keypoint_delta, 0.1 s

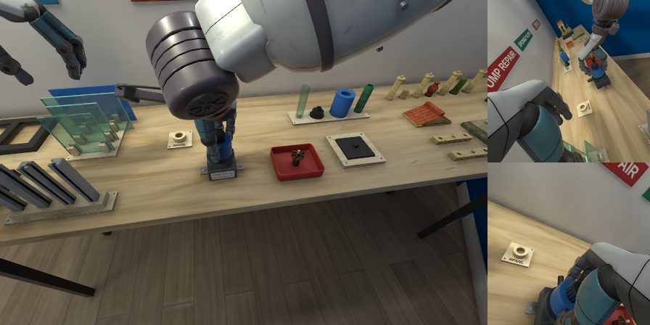R -58 322 340, -1 100 1, 17 0 98, 49, tips 19 22 153, 30 92 155, 5 91 155. L -386 181 396, 0 100 0, -93 -1 -36, 64, tips 21 -16 153, 30 -100 155, 5 -100 155. Camera 1267, 0 75 66, 100 0 0

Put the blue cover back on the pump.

R498501500481500525522500475t506545485i499471492m502483495 L501501501495499498504499502t500500500i500500500m500500500
